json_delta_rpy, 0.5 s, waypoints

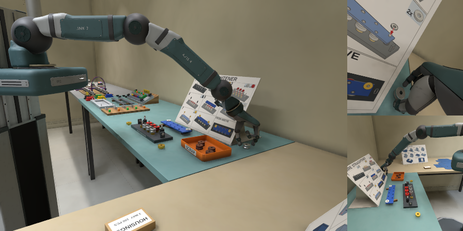R 792 154 24, 0 0 -100, 98 19 0, 22, tips 15 21 124, 15 73 125, 6 44 74. Base. Camera 631 -688 331, -14 96 -24, 99 15 0

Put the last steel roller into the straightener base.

{"arm": {"position": {"x": -0.5, "y": 0.1, "z": -6.8}, "rotation": {"roll": 0.1, "pitch": -0.1, "yaw": 0.0}, "grip": 0.18, "thumb": {"thumb_x": -0.3, "thumb_y": 3.5, "thumb_z": 0.3}, "index": {"index_x": -0.3, "index_y": -3.9, "index_z": 0.3}, "middle": {"middle_x": -0.1, "middle_y": -0.3, "middle_z": 0.2}}, "base": {"forward": -0.1, "left": 0.0, "turn_left": 0.0}}
